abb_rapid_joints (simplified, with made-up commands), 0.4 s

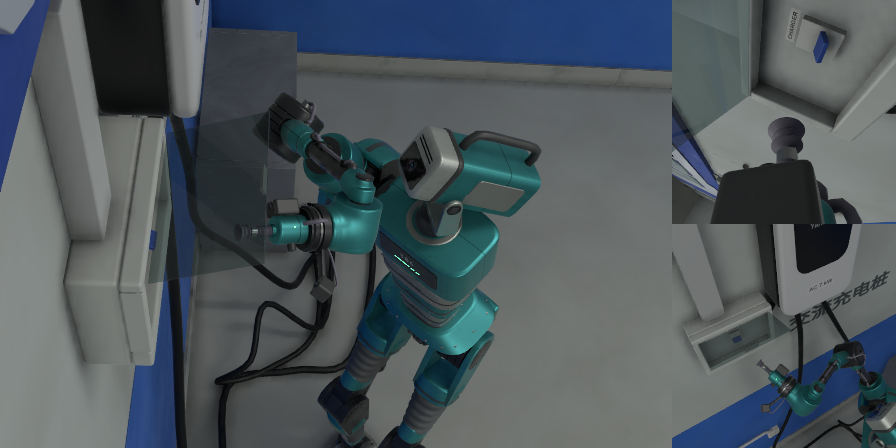R joints 158 10 -91 73 -148 89 -53, 468 -39 1568, 86 -38 33, 6 -57 -82, 40. Torso joints 474. Camera 967 507 2553, -49 -38 -79, -69 72 8
MoveAbsJ [158.4,10.4,-90.6,72.8,-148.3,88.6,-52.8], v10, fine, tool0;
g_MoveTo 40.0;
Set_torso [474.2];

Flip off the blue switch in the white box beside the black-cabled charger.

MoveAbsJ [158.6,10.1,-90.5,73.0,-148.2,89.2,-52.6], v20, fine, tool0;
